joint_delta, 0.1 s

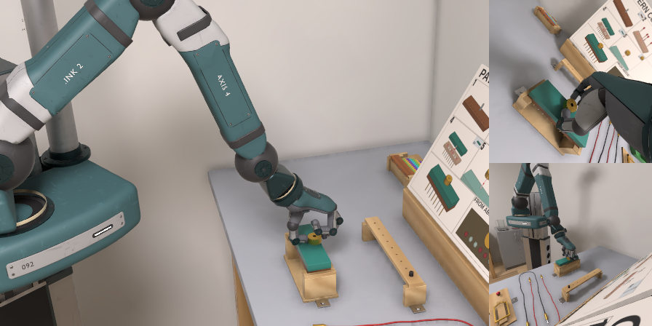R joints -66 43 117 -17 0, 262 489 76, 0 0 -100, 41 91 0, 15, tips 20 26 107, 17 68 108, 6 45 69. Torso joints 751. Base. Camera 1064 -380 837, -67 59 -44, 68 73 -6

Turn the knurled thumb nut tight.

R500500499501500501t490500500i508500500m500500499 B500500500
